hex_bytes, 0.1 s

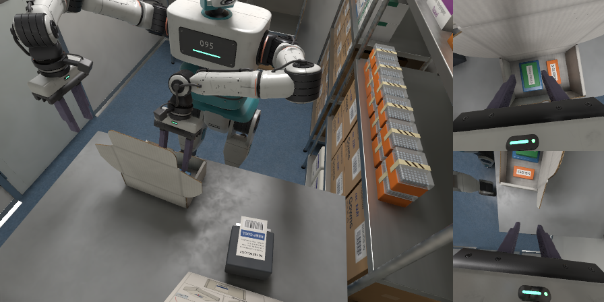R -367 544 538, 0 100 1, -34 1 -94, 43. L -116 671 500, -13 94 -32, -93 0 38, 66. Base. Camera 786, 6 77 64, 100 -7 0

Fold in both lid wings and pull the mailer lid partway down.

8E884C7F2800800800AA18387A47527BD7B496181D800800800
